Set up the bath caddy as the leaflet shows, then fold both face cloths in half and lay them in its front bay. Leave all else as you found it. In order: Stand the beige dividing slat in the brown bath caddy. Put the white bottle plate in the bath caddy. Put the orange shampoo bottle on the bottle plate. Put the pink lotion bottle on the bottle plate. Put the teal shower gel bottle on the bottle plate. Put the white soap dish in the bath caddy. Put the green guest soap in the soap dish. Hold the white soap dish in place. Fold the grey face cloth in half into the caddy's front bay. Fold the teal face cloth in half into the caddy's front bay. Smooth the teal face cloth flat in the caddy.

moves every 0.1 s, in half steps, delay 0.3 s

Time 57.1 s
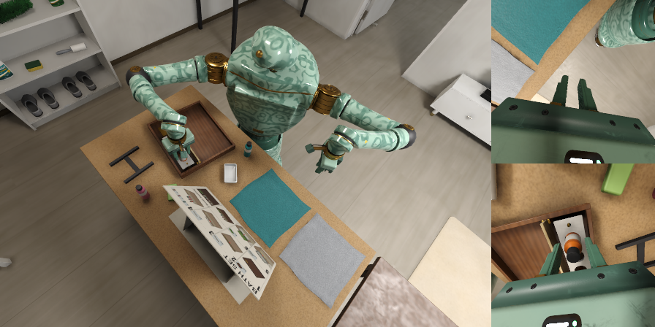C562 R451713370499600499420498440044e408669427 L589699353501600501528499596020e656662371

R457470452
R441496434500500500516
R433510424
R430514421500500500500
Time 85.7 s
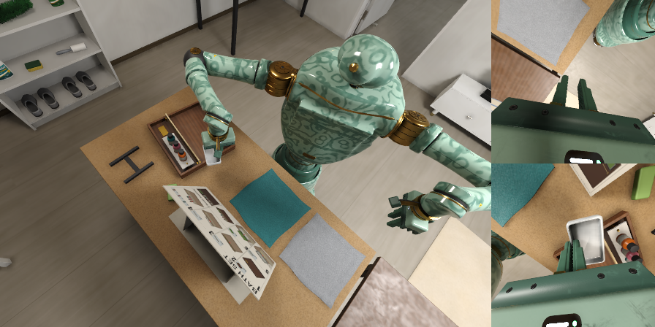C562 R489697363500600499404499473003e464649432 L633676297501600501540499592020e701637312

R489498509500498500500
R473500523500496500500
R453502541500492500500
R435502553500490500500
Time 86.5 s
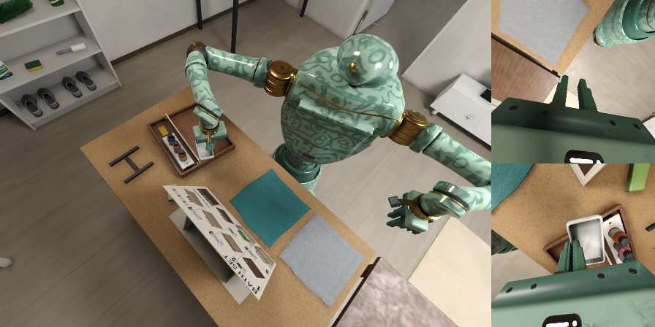C562 R479698371501600499405500467003e467649443 L632676297501600501540499592020e701637312

R420504565502488501500e523508544
R419502566501486503500
R422502566501486503500
R422504566502486501500
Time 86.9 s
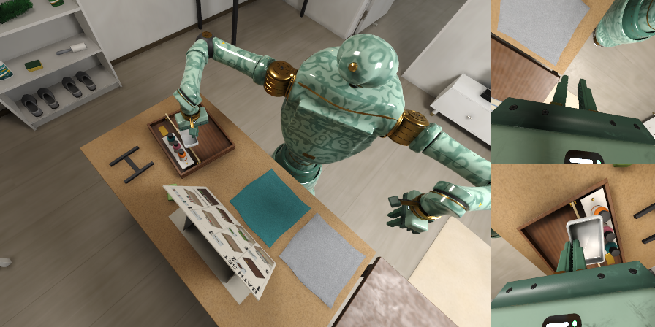C562 R462699385501600499409500458003e473649458 L632676297501600501540499592020e701637312

R420506565502486501500e512510518
R423512561499488502500e506514509
R438522550499488502500
R455530538501490503500
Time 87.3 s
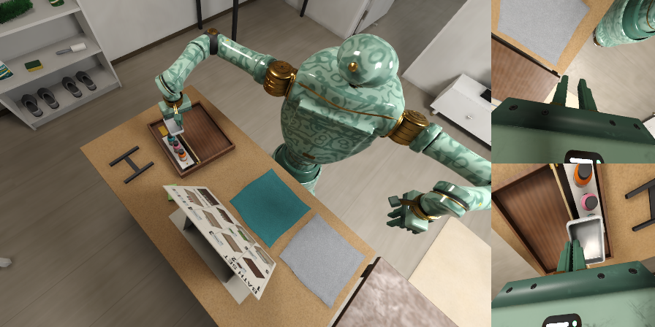C562 R445700400500600499414500449003e478650465 L632676297501600501540499592020e701637312

R469536525
R480540515
R490542508
R495542504
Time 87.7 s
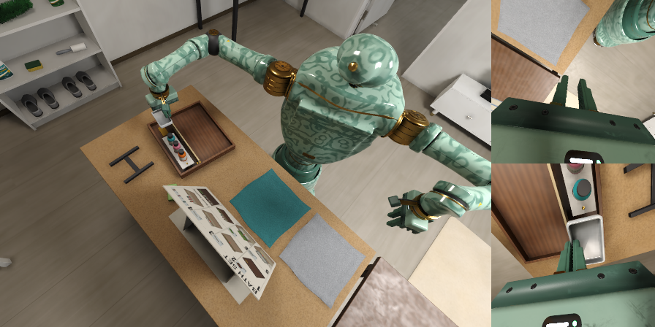C562 R431705411500600499419500441003e479652466 L632676297501600501540499592020e701637312

R497536501500500500500
R500528500
R502516501
hold
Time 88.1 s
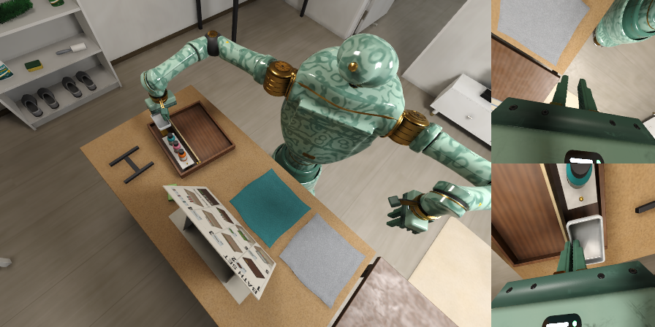C562 R427716413500600499419499441003e478653465 L632676297501600501540499592020e701637312

R500498500
hold
hold
hold
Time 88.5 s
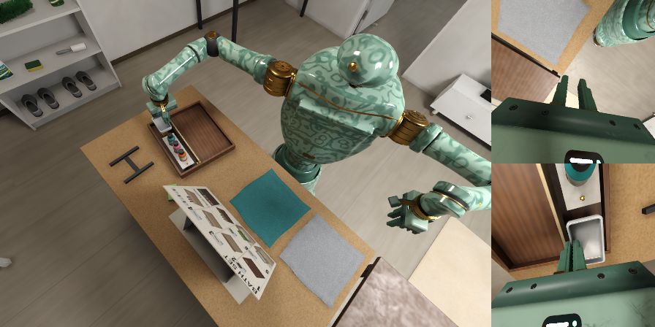C562 R428719413500600499419499441003e478653465 L632676297501600501540499592020e701637312

hold
R498500496497498501500
R493506493e496508495
R493514496
R498522499499500502500
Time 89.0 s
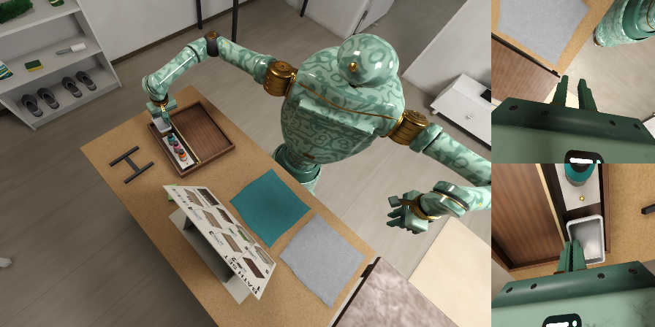C562 R427719413500600499419499441003e478653465 L632676297501600501540499592020e701637312

R502528501
R502530501
R502526501
R502520501
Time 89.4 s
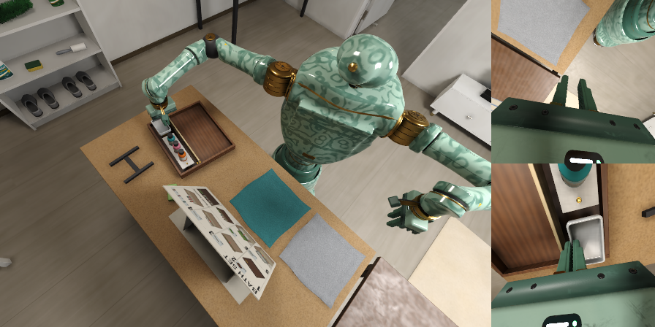C562 R426723412499600498420498440003e477654464 L632676297501600501540499592020e701637312

R500514500
R498512499
hold
hold
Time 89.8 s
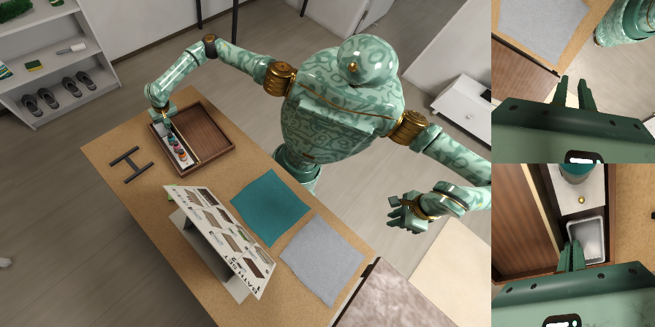C562 R426729412499600498420498440003e477654463 L632676297501600501540499592020e701637312

hold
R498500499
R497500498500500500510
hold
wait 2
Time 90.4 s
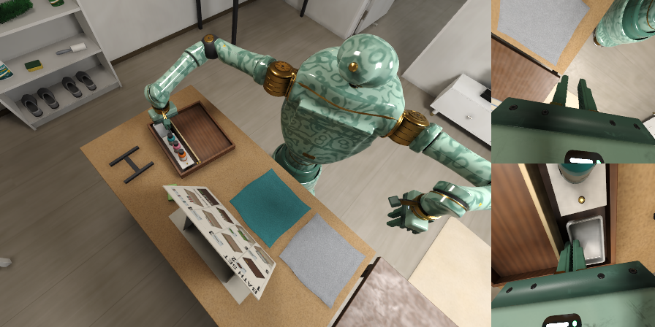C562 R426729412499600498420498440003e476654463 L632676297501600501540499592020e701637312

R500494500
R500480500
R502464501
R502444501e508502513
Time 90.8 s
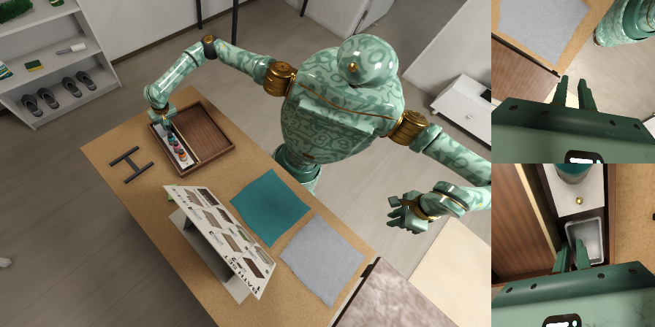C562 R426729412500600498420498440013e476654462 L632676297501600501540499592020e701637312

R501430498e507500507
R501426491e502496501
R506430477
R511440452500506500500
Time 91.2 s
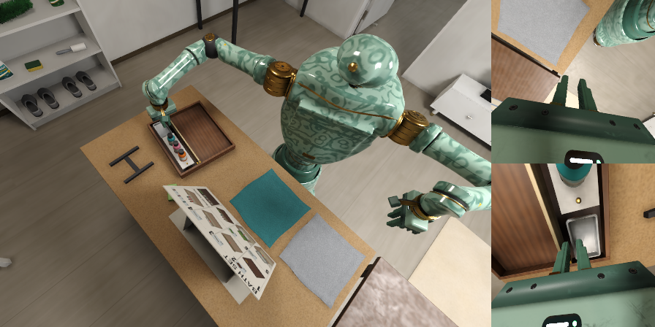C562 R426722412499600498420498440013e477654464 L632676297501600501540499592020e701637312

R516454426500514500500
R520474405501516498500
R523490395501516498540
R524498393501518498540
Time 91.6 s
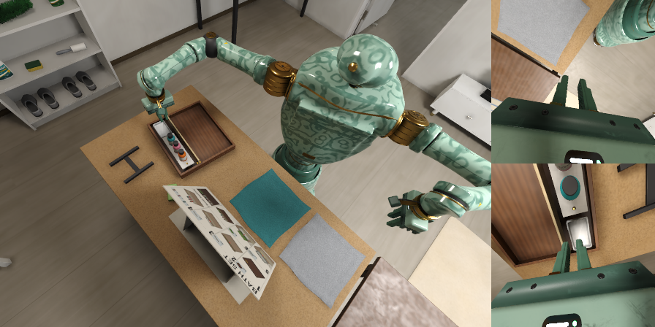C562 R427707406499600497419497442013e476652462 L632676297501600501540499592020e701637312

R525498391500518500540
R525500391500516500500
R524500393498516499500
R525500391498518499500e486490413
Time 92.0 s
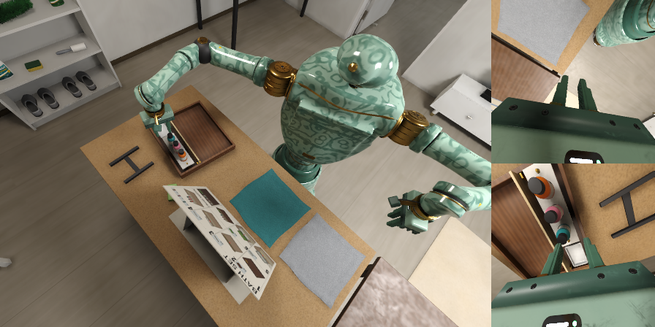C562 R432703381500600499411499454058e467650444 L632676297501600501540499592020e701637312

R525500391500518500500e492486408
R524502393499518502500
R523512397499518502500
R520530417500514500500
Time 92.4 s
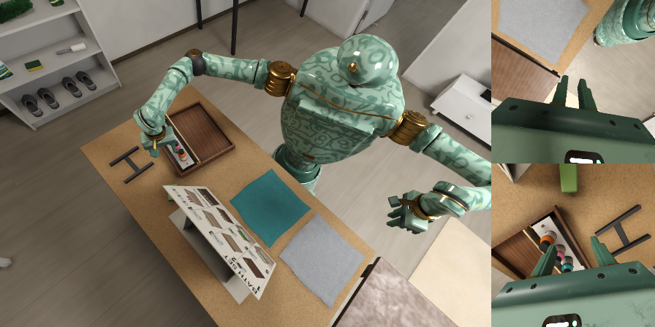C562 R437704361500600499406500465064e464649429 L632676297501600501540499592020e701637312

R514546440500510500500
R507556461
R503560478
R501554491497500501500
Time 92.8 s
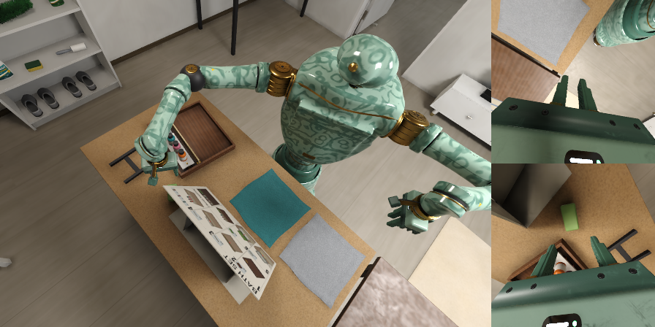C562 R442707339500600500403500477064e464648408 L632676297501600501540499592020e701637312

R501540498
R499520502
R499506502
hold
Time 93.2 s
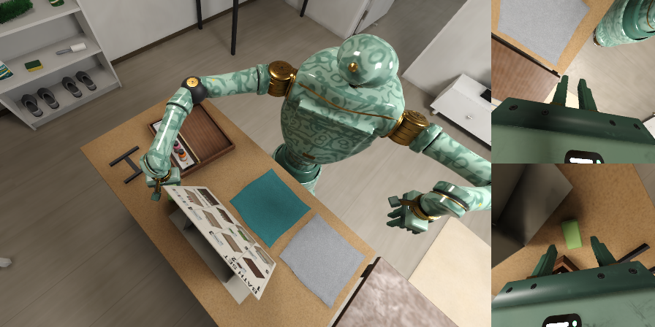C562 R443719332500600500402500480064e466653401 L632676297501600501540499592020e701637312

hold
hold
R502510501
R503522502502500501500
R502534504
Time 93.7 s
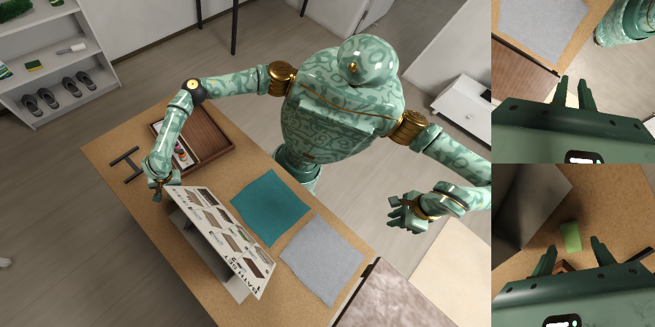C562 R443722332500600499402500480064e466654401 L632676297501600501540499592020e701637312

R501540503
R502534501
R502522501
R502512501
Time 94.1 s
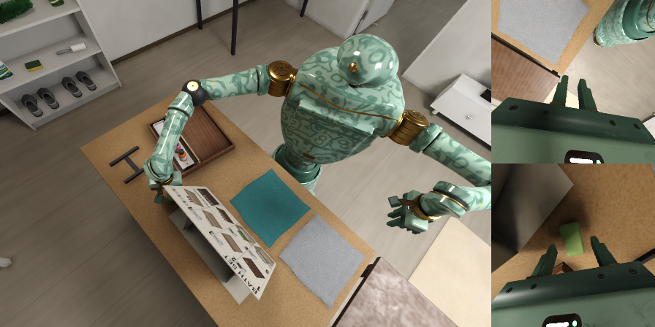C562 R443728333500600500402500480064e466657400 L632676297501600501540499592020e701637312

hold
hold
R500498500500500500469
hold
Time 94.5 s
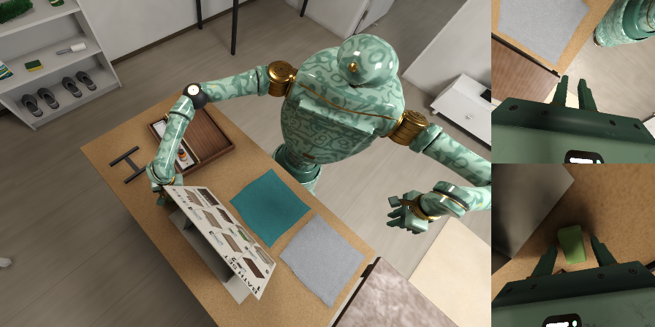C562 R444733333500600500402500480064e467659400 L632676297501600501540499592020e701637312

hold
hold
R499496502
R499484502
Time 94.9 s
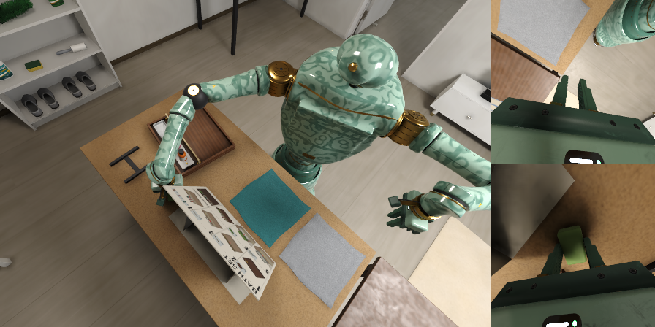C562 R444733333500600500402500480039e467659399 L632676297501600501540499592020e701637312

R499468502
R494452513500498500500
R483444529500494500500
R464452553500490500500e489474545
R451468573501486498500
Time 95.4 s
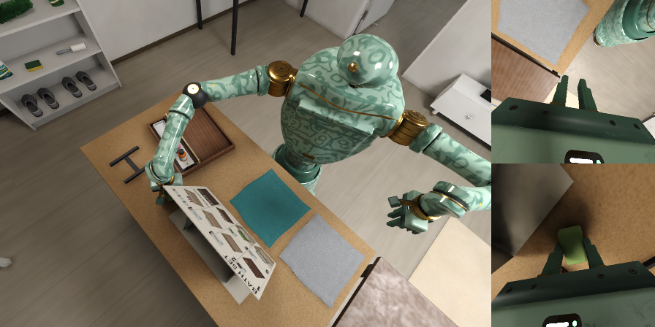C562 R443729333500600499402499480039e466657400 L632676297501600501540499592020e701637312

R446478584501486498500
R448482585500486500500
R450480589500484500500
R456480591500484500500
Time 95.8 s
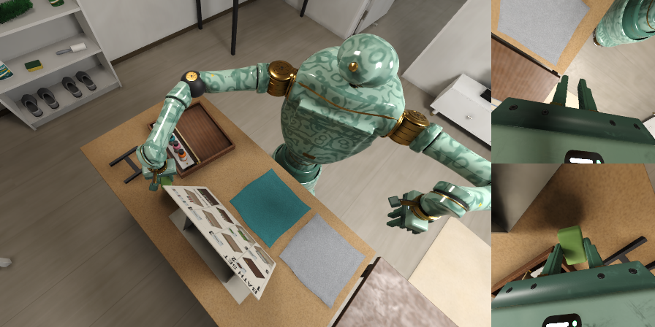C562 R435719346500600499404500471039e464653414 L632676297501600501540499592020e701637312

R465480595500484500500
R473480598500484500500
R482480601500484500500
R490480601500484500500
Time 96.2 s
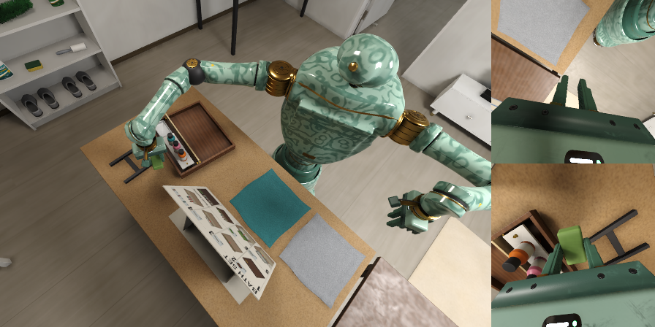C562 R425716363500600499408500461039e464652424 L632676297501600501540499592020e701637312

R497480601500484500500
R501482599501486498500
R502490593501486498500e523502566
R502500579500486500500
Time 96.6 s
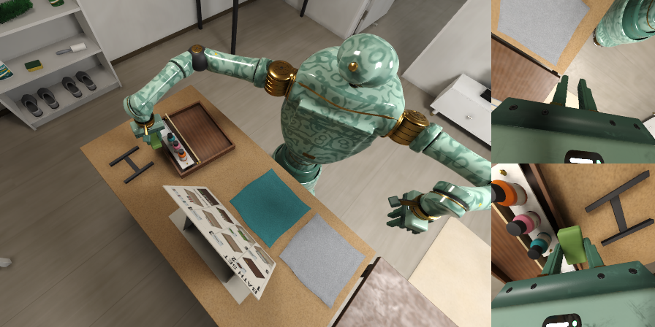C562 R421711384500600498413499450039e467650442 L632676297501600501540499592020e701637312

R500518553
R500530529
R501534513502500501500
R501530506
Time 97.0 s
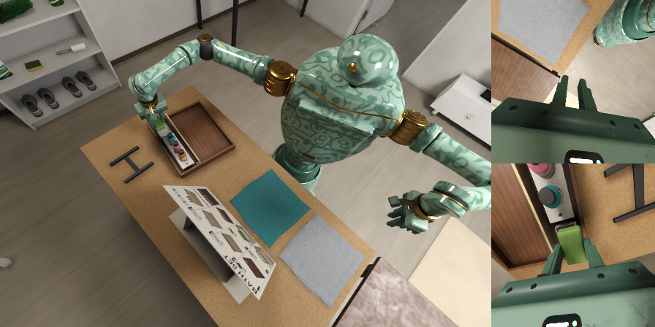C562 R421710404500600498419499441039e473650457 L632676297501600501540499592020e701637312

R501516503
R500504500
hold
hold
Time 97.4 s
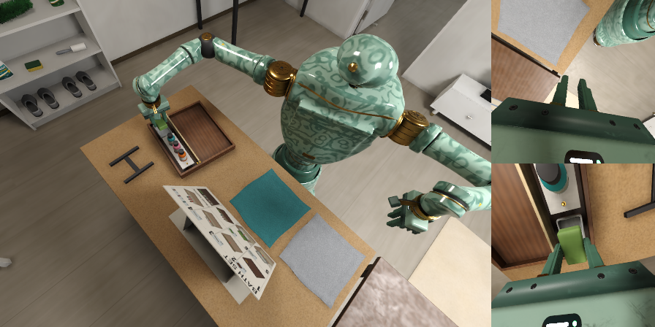C562 R421717408499600499420499440039e474650459 L632676297501600501540499592020e701637312

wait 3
R500504500
R500510500
R502514501
R502514501502498501500
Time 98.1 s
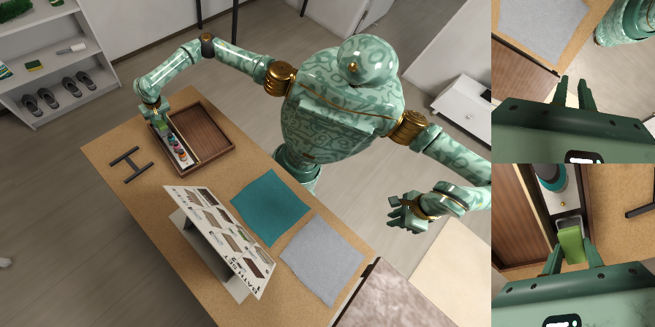C562 R421717408499600499420499440039e474650458 L632676297501600501540499592020e701637312

R502512501
R500512500
R500514500
R500516500
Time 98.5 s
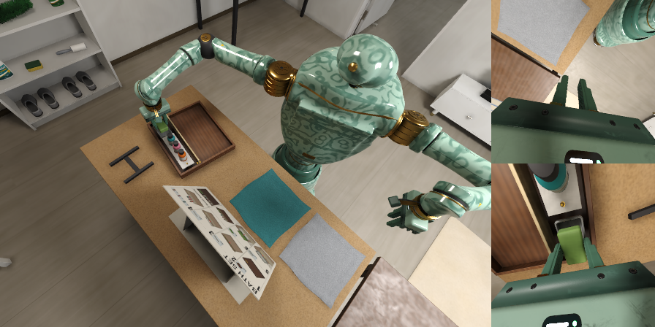C562 R421721408499600500420499439039e473650458 L632676297501600501540499592020e701637312

R500516500
R502516501
R502514501
R502512501
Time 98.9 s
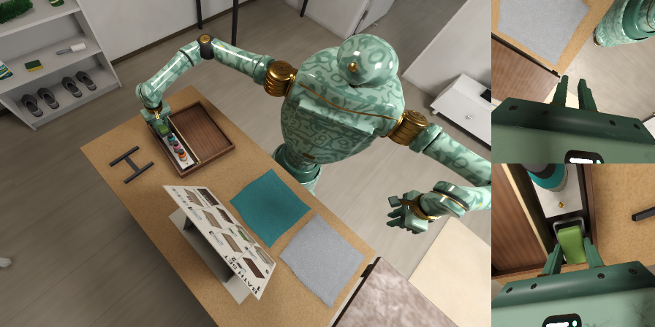C562 R421724408499600500420499440039e473651457 L632676297501600501540499592020e701637312

hold
hold
hold
R500502500500500500510 L498502499500500500530
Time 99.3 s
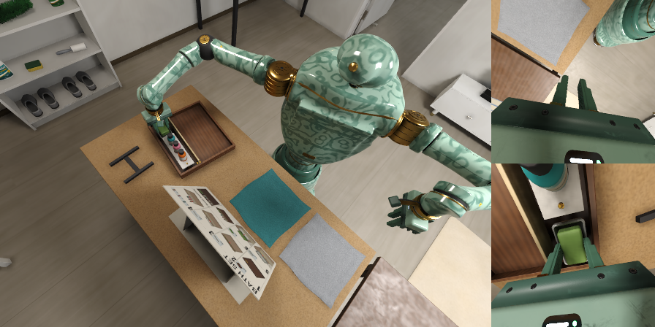C562 R421727408499600500420499439039e472651456 L632676297501600501540499592020e701637312

R500498500500500500509 L498504496
R499484502 L497506493500502500500
R499466502 L496508492
R503446499 L495512489500504500500
R505432496 L495516487500506500500
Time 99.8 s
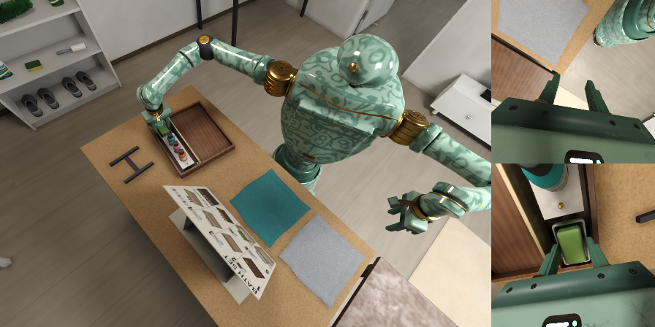C562 R421727408500600500421500439048e472651456 L632677296501600501540499592050e701638312

R511430491e505502511 L492520483
R523434484 L489524481500506500500
R544446467 L488524478499508502500
R564462451 L490526476499506502500
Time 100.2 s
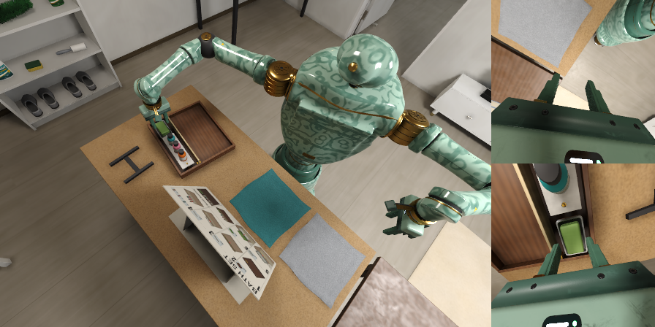C562 R422716408499600500420499439048e474650458 L631679294501600501543499590050e699639311

R578478442500498500500 L490528476498506499500
R586492437 L490528476498506499500
R587500435499498497500 L487526477499508502500
R587502435 L487526477499508502500
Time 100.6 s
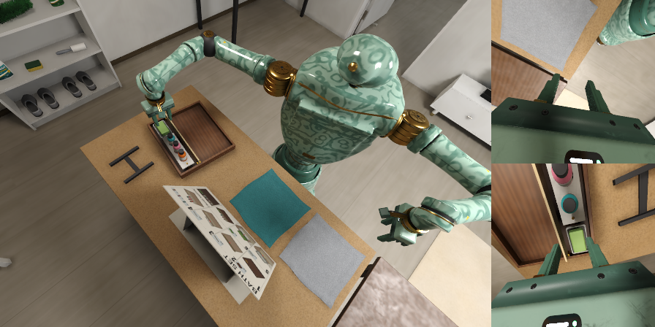C562 R430704401499600500420499439048e475649460 L628685289500600501547499588050e697642308

R588500434499498497500 L490528476500506500500
R588500434501496498500 L490526476500506500500
R590500435 L488526475499506502500
R588500434498498499500 L487528477497508501500
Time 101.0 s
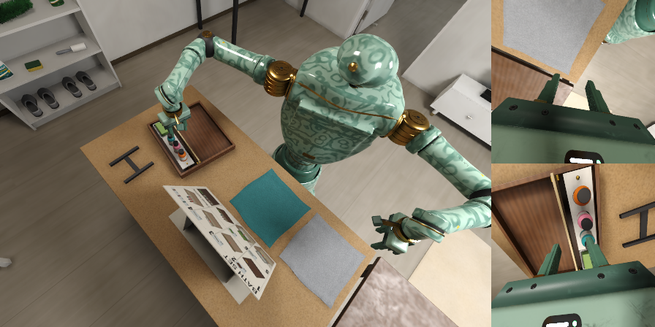C562 R449703387499600500421499438048e473648457 L625691284501600501552499586050e694646306

R587500435 L488528478497508501500
R586500437499498497500 L488526478499506502500
R587500435e481502417 L490526476500506500500
R587500435498498499500 L490526476500506500500
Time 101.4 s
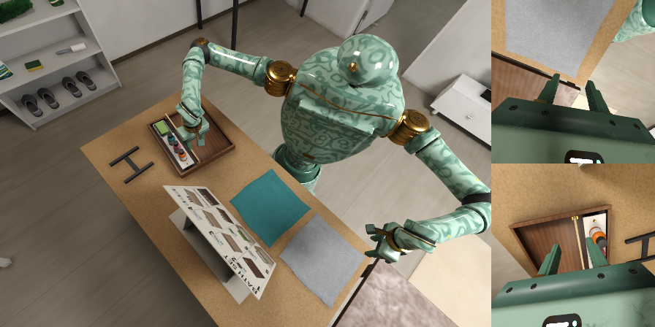C562 R468703373499600500422499437048e468649446 L623698279501600501556499583050e690650304

R587498435498496499500 L487526477499508502500
R588500437 L488528475497508501500
R586500437 L490528476498506499500
R584500436498498499500 L488526478500506500500
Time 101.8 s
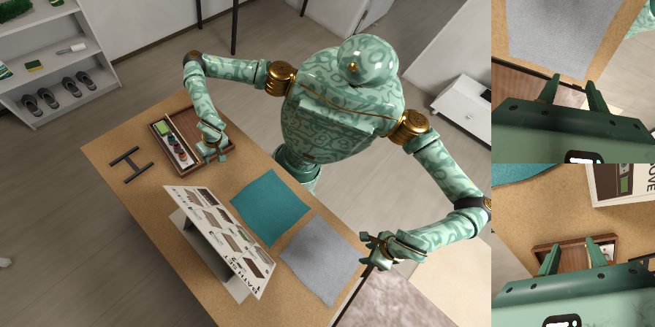C562 R486703359499600500423499436048e464650428 L620704273501600501560499580050e686653302

R584498436 L488526478499508502500
R587498435498498499500 L490526476499508502500
R587500435 L488526475497506501500
R587500435498498499500 L487526477497506501500
